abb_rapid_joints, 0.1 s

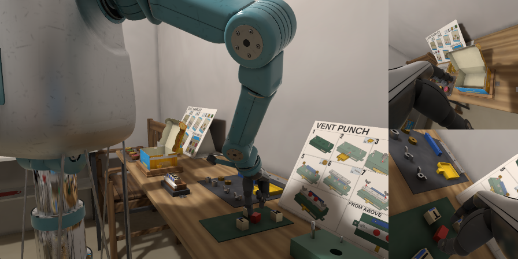R joints -33 67 -24 102 -18 -34 104, 236 -471 47, 0 0 -100, 92 -39 0, 24, tips 15 20 124, 15 74 125, 6 44 74. L joints 23 -7 -31 126 -15 -115 22, 404 68 342, 0 0 -100, -100 0 0, 96, tips 15 12 123, 21 -106 124, 4 -106 125. Torso joints 484. Base. Camera -504 -581 370, 92 36 -14, 36 -93 -2
T_ROB_R: MoveAbsJ [-33.0,66.7,-24.0,101.5,-17.5,-33.9,103.9], vmax, fine, tool0;
T_ROB_R: g_MoveTo 24.3;
T_ROB_R: Set_thumb [15.0,19.6,124.4];
T_ROB_R: Set_index [14.9,74.2,125.4];
T_ROB_R: Set_middle [6.1,43.5,74.1];
T_ROB_L: MoveAbsJ [23.0,-7.1,-30.7,125.9,-15.3,-115.0,21.9], vmax, fine, tool0;
T_ROB_L: g_MoveTo 96.0;
T_ROB_L: Set_thumb [15.2,12.0,123.1];
T_ROB_L: Set_index [21.2,-105.7,124.2];
T_ROB_L: Set_middle [4.1,-106.2,125.3];
Set_torso [484.5];
Set_base [0.0,0.0,0.0];

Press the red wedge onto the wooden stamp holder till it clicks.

T_ROB_R: MoveAbsJ [-31.0,64.2,-25.0,98.7,-18.3,-32.6,102.6], vmax, fine, tool0;
T_ROB_R: g_MoveTo 24.0;
T_ROB_R: Set_index [14.9,73.4,125.4];
T_ROB_R: Set_middle [5.9,43.0,74.1];
